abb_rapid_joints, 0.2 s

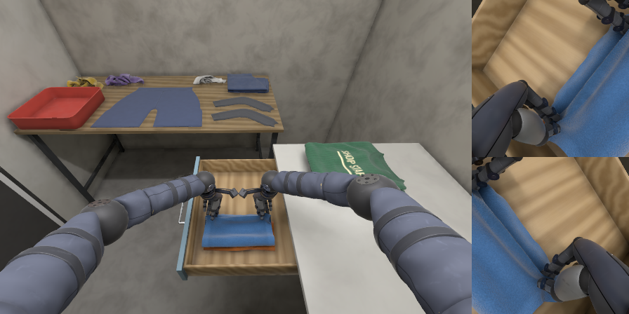R joints 67 13 -116 51 83 -44 30, 556 -107 735, -43 -14 -89, 85 28 -46, 0, tips 20 35 125, 22 51 126, 8 49 127, -13 47 122, -27 49 109. L joints 55 13 -87 51 60 -56 29, 554 89 735, -44 13 -89, -85 25 46, 2, tips 14 -34 125, 21 -50 126, 5 -52 127, -13 -47 121, -28 -48 109. Torso joints 781. Base. Head 0 45. Camera 132 0 1495, 71 0 -71, 0 -100 0
T_ROB_R: MoveAbsJ [66.8,12.5,-115.6,51.3,83.4,-43.8,30.3], vmax, fine, tool0;
T_ROB_R: g_MoveTo 0.5;
T_ROB_R: Set_thumb [20.5,34.8,125.1];
T_ROB_R: Set_index [22.4,51.4,126.0];
T_ROB_R: Set_middle [8.1,49.3,126.7];
T_ROB_R: Set_ring [-12.6,47.1,121.8];
T_ROB_R: Set_little [-27.2,48.9,109.3];
T_ROB_L: MoveAbsJ [55.0,12.8,-87.3,50.6,60.5,-56.1,28.6], vmax, fine, tool0;
T_ROB_L: g_MoveTo 1.9;
T_ROB_L: Set_thumb [14.0,-34.3,125.0];
T_ROB_L: Set_index [21.5,-50.4,125.7];
T_ROB_L: Set_middle [4.7,-51.9,126.9];
T_ROB_L: Set_ring [-12.8,-47.3,121.3];
T_ROB_L: Set_little [-28.0,-48.4,109.0];
Set_torso [780.9];
Set_base [0.0,0.0,0.0];
Set_head [-0.1,45.0];

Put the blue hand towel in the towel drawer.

T_ROB_R: MoveAbsJ [66.5,12.1,-114.8,49.5,84.4,-44.0,27.3], vmax, fine, tool0;
T_ROB_R: g_MoveTo 0.0;
T_ROB_R: Set_thumb [18.9,68.2,109.4];
T_ROB_R: Set_index [18.5,31.2,116.3];
T_ROB_R: Set_middle [4.8,39.0,120.6];
T_ROB_R: Set_ring [-12.6,47.4,121.8];
T_ROB_R: Set_little [-27.1,49.6,109.3];
T_ROB_L: MoveAbsJ [55.3,12.0,-87.3,49.0,60.5,-55.9,26.8], vmax, fine, tool0;
T_ROB_L: g_MoveTo 0.0;
T_ROB_L: Set_thumb [19.2,-69.1,108.9];
T_ROB_L: Set_index [18.8,-30.0,115.9];
T_ROB_L: Set_middle [5.0,-39.9,120.7];
T_ROB_L: Set_ring [-12.8,-47.2,121.2];
T_ROB_L: Set_little [-27.8,-49.0,108.9];
